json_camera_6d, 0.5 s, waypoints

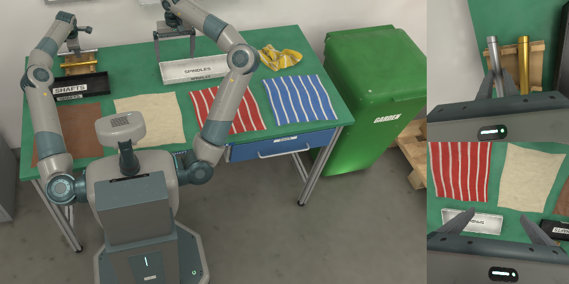R -157 -352 1623, -5 60 80, -97 16 -18, 128. L -653 -434 1908, -12 30 95, 21 94 -27, 24. Base. Camera 2195, 5 -60 -80
{"right": {"position": [-0.157, -0.352, 1.623], "rotation": [0.234, 0.781, -0.580, -0.971, 0.158, -0.179], "gripper": 0.128}, "left": {"position": [-0.653, -0.434, 1.908], "rotation": [0.971, -0.162, 0.177, 0.206, 0.941, -0.270], "gripper": 0.024}, "base": [0.000, 0.000, 0.000]}

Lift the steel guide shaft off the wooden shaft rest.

{"right": {"position": [-0.157, -0.351, 1.623], "rotation": [0.234, 0.781, -0.578, -0.971, 0.159, -0.178], "gripper": 0.128}, "left": {"position": [-0.645, -0.417, 1.833], "rotation": [0.971, -0.157, 0.183, 0.204, 0.940, -0.275], "gripper": 0.014}, "base": [0.000, 0.000, 0.000]}
